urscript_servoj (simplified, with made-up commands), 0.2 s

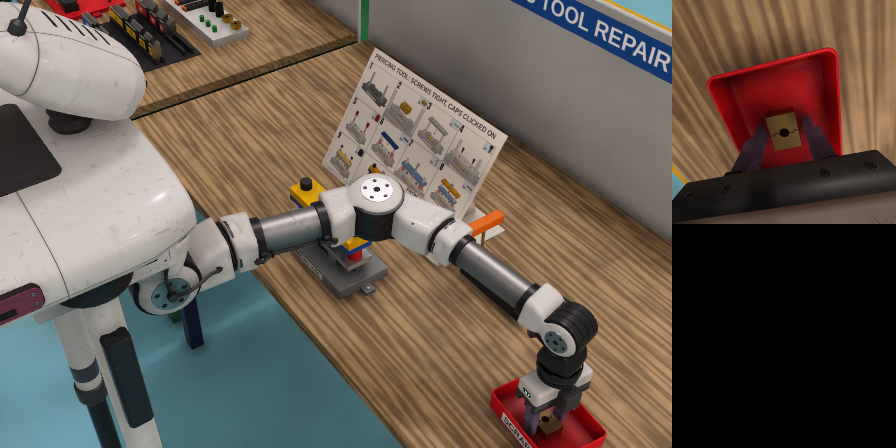R joints 7 93 99 73 85 81 18, 695 -425 23, 1 -1 -100, 99 -12 1, 50. Torso joints 661. Base. Camera -26 -871 1140, 42 62 -66, 82 -57 -1
servoj([0.1245, 1.6226, 1.7348, 1.2711, 1.4758, 1.4208, 0.3084])
rq_move(139)
set_torso([0.661])
set_base([0.000, 0.000, 0.0000])

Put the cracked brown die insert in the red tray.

servoj([0.1211, 1.6467, 1.7181, 1.2760, 1.4586, 1.4430, 0.3081])
set_base([0.000, 0.000, -0.0001])
